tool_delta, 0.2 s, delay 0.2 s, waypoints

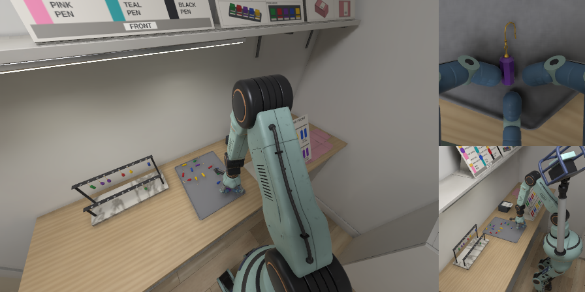R 62 730 410, 0 100 0, 85 0 53, 22, tips 0 -19 133, 17 9 133, -16 10 132. Base. Camera 739, 0 70 72, 100 0 0

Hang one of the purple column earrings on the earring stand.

R499497504500500500488t500506499i493497498m506496499 B500500500
